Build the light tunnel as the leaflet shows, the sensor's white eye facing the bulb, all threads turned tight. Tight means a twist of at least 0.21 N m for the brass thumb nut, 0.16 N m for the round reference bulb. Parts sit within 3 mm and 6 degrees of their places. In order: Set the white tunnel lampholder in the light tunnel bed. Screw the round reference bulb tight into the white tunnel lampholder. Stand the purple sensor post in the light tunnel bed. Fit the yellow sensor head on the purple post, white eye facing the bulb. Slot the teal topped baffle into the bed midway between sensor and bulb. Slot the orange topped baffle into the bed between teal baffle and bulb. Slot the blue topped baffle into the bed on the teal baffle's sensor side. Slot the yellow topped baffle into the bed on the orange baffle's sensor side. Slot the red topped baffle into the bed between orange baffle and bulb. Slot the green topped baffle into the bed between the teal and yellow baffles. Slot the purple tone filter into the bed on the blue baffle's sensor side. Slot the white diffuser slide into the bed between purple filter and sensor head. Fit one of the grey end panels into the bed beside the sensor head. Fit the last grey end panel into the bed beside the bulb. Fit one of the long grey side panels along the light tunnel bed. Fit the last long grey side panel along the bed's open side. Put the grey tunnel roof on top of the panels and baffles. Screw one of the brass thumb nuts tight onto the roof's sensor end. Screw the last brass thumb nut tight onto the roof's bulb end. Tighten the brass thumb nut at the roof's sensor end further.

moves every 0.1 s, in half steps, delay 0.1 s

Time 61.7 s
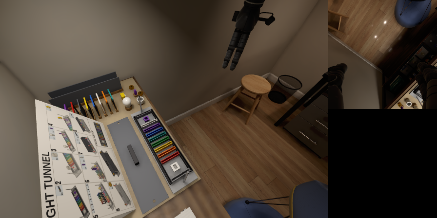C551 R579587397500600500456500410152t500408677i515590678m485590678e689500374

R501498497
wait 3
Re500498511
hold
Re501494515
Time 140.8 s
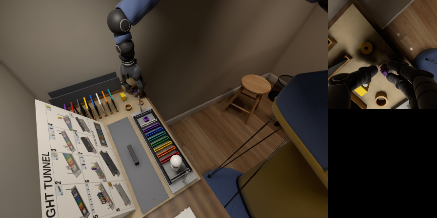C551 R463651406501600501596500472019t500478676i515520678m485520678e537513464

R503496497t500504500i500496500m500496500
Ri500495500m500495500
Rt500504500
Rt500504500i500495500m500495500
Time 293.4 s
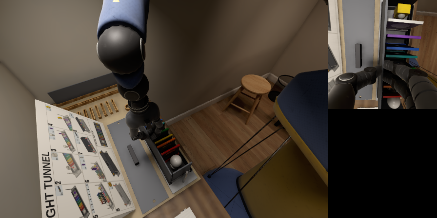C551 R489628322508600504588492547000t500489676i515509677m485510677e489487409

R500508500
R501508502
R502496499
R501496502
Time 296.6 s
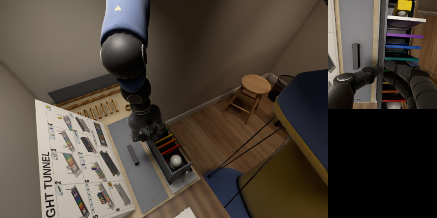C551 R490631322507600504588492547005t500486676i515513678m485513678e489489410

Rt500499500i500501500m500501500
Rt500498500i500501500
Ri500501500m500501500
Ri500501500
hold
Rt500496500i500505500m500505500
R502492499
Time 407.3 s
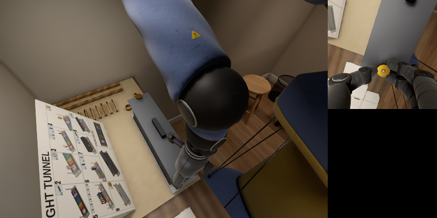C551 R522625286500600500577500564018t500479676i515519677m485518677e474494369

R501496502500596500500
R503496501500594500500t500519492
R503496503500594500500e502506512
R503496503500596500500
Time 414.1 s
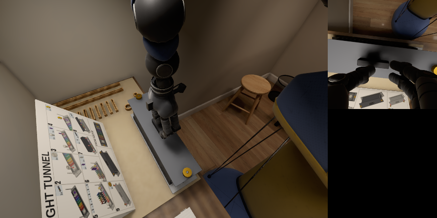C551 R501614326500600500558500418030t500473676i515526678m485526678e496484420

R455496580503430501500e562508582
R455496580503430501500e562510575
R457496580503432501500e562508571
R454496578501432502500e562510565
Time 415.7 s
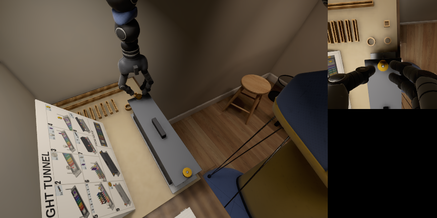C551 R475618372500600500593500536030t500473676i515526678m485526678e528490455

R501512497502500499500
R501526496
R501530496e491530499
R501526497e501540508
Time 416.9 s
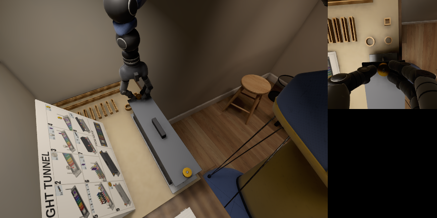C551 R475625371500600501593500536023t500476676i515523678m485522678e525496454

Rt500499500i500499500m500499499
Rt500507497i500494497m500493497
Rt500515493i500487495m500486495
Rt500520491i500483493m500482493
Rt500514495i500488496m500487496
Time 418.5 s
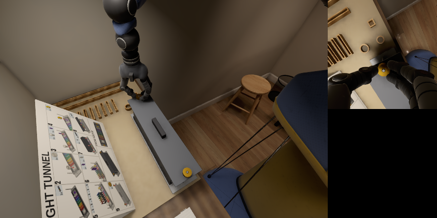C551 R475625372501600500599499490018t500480675i515520677m485520678e526497455

R502496499500546500500t500521491i500483494m500481493e503504503
R502496499500546500500t500520491m500482493
R504496499500546500500t500519492i500484494
R504498499500544500500
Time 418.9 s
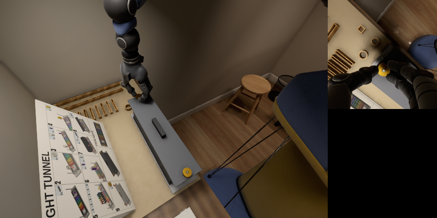C551 R475625372500600501590500457017t500480675i515520678m485519678e526498455

R504498499500534500500t500518493i500485494m500484494
R503496497500522500500e503500503
R503498497500518500500
R503498497500516500500t500517493i500486495m500485494
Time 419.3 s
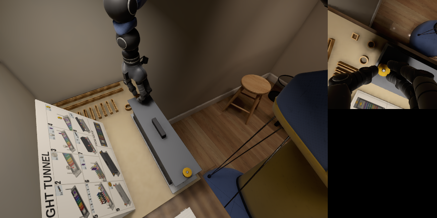C551 R475625372500600501577500437017t500480675i515519677m485519678e526499456

R504496499500494500500
hold
hold
hold
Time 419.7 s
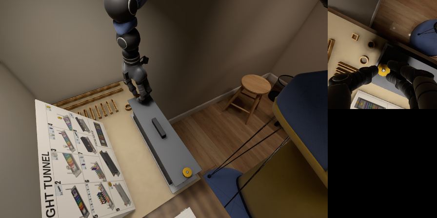C551 R475625372500600501578501437017t500480675i515520678m485519678e526499456

hold
Rt500510496i500492497m500492497
Rt500501500i500499500m500499500
Rt500499500i500501500m500501500
Rt500498500i500503500m500502500
R501498497t500498500i500503500m500503500
hold
Rt500499500
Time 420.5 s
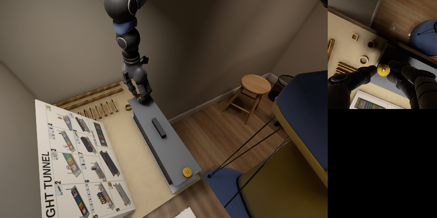C551 R475625372500600501577500436023t500477676i515523678m485522678e526499456

hold
Ri500501500m500501500
Rt500499500
Rt500498501i500501500m500502500
Ri500501500
hold
R504494499t500499500
R504486499
R504472499
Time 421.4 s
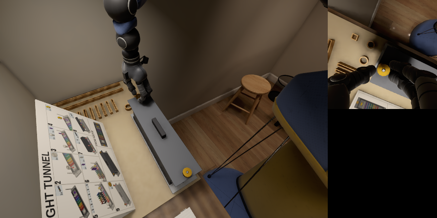C551 R475624372500600501577500436028t500474677i515525678m485525678e526499456

R503454497
R505436496500496500500
R514422493502488499500e515472507
R524416489502478499500t500492500i500508500m500507500e517466506
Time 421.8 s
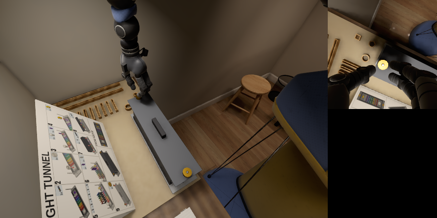C551 R476614372500600500579500438029t500474677i515525678m485525678e529496457

R532418482502466499500t500489500i500511500m500510500e517464506
R536428481502462499500e517466506
R534442483502466499500e516460503
R525462487501478497500e511466502
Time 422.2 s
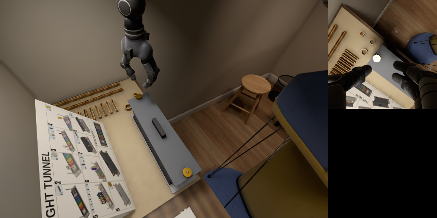C551 R482598369499600501591501459048t500464677i515535678m485534678e532488458

R512482493499490498500m500501500e506486498
R505494496
hold
hold
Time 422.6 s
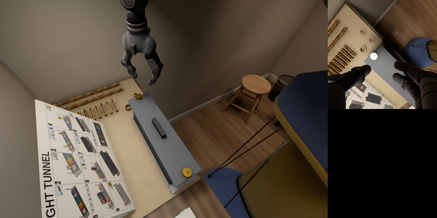C551 R484595368500600500594500465050t500463677i515536678m485535678e533483457

hold
hold
hold
hold
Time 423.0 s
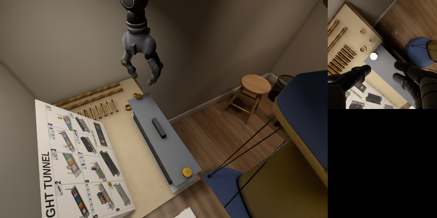C551 R484595368500600500594500465050t500463677i515536678m485535678e533483457

hold
hold
hold
hold
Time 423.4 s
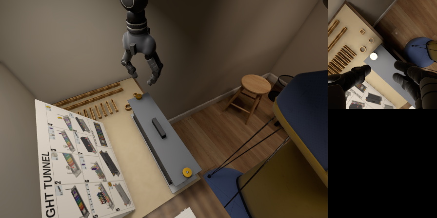C551 R484595368500600500594500465050t500463677i515536678m485535678e533483457

done
